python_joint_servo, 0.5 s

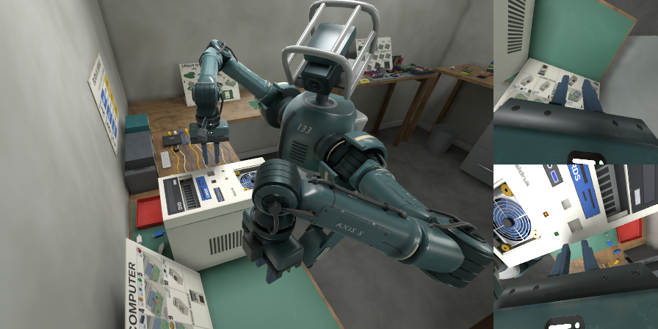R joints 129 16 -107 96 -53 80 -8, 401 -11 306, 1 4 -100, 98 -19 0, 22. L joints 127 70 -103 99 106 -110 38, 400 389 326, 0 0 -100, -14 99 0, 27. Torso joints 339. Base. Camera 534 601 759, -30 -74 -60, -93 37 2
right.servo_j([2.255, 0.286, -1.876, 1.681, -0.922, 1.397, -0.132])
right.gripper.move(0.022)
left.servo_j([2.223, 1.230, -1.792, 1.733, 1.858, -1.925, 0.671])
left.gripper.move(0.027)
torso.move(0.339)
base.move(0.000, 0.000, 0.000)

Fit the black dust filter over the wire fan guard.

right.servo_j([2.306, 0.650, -2.048, 1.931, -1.062, 1.299, -0.019])
base.move(0.000, 0.000, 0.001)
